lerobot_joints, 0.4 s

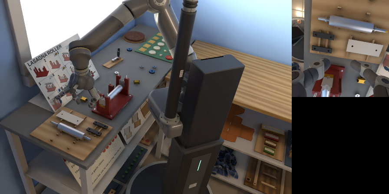R joints -29 31 57 108 -51 69 33, 202 480 1023, 2 -2 -100, 66 75 0, 42, tips 0 -34 175, 30 125 157, 0 32 178, -30 125 157. Torso joints 778. Base. Camera -822 657 1870, 71 -35 -62, -38 -92 8
{"j1.pos": -29.2, "j2.pos": 31.4, "j3.pos": 56.9, "j4.pos": 108.2, "j5.pos": -51.3, "j6.pos": 68.8, "j7.pos": 33.0, "grip.pos": 28, "thumb_x.pos": 0.0, "thumb_y.pos": -33.8, "thumb_z.pos": 175.3, "index_x.pos": 30.3, "index_y.pos": 124.9, "index_z.pos": 156.8, "middle_x.pos": 0.0, "middle_y.pos": 31.9, "middle_z.pos": 178.3, "ring_x.pos": -30.3, "ring_y.pos": 124.5, "ring_z.pos": 157.0, "t1.pos": 777.6, "forward.pos": 0.0, "left.pos": 0.0, "turn_left.pos": 0.0}

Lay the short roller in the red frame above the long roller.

{"j1.pos": -33.7, "j2.pos": 42.2, "j3.pos": 58.9, "j4.pos": 103.5, "j5.pos": -61.8, "j6.pos": 70.1, "j7.pos": -1.0, "grip.pos": 28, "thumb_x.pos": 0.0, "thumb_y.pos": -33.9, "thumb_z.pos": 175.3, "index_x.pos": 30.3, "index_y.pos": 124.6, "index_z.pos": 157.2, "middle_x.pos": 0.0, "middle_y.pos": 32.7, "middle_z.pos": 178.3, "ring_x.pos": -30.3, "ring_y.pos": 124.4, "ring_z.pos": 157.1, "t1.pos": 777.8, "forward.pos": 0.0, "left.pos": 0.0, "turn_left.pos": 0.0}
